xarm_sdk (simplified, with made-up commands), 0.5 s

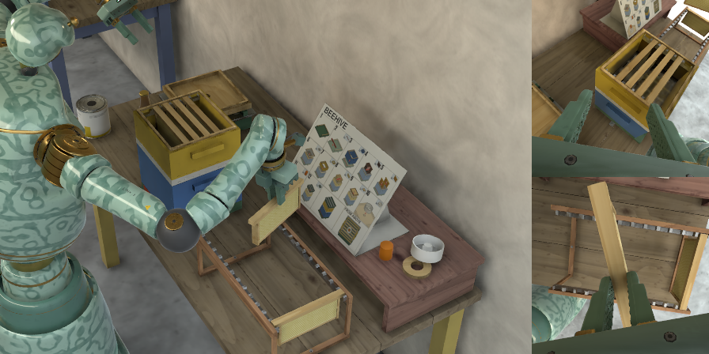R 502 -440 355, 15 6 -99, 37 -93 1, 16. L 476 250 458, 38 -66 -64, -87 -50 0, 62. Base. Camera -294 -1726 1664, 39 66 -64, 86 -51 0
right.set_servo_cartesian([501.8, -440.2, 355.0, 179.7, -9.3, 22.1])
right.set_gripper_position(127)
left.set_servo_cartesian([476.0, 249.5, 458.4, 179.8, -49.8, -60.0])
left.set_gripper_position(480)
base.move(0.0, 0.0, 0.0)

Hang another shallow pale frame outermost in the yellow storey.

right.set_servo_cartesian([519.4, -322.3, 394.3, 180.0, -9.5, 39.4])
right.set_gripper_position(0)
left.set_servo_cartesian([476.2, 249.9, 458.3, 179.8, -49.9, -60.0])
base.move(0.2, 0.0, 0.0)
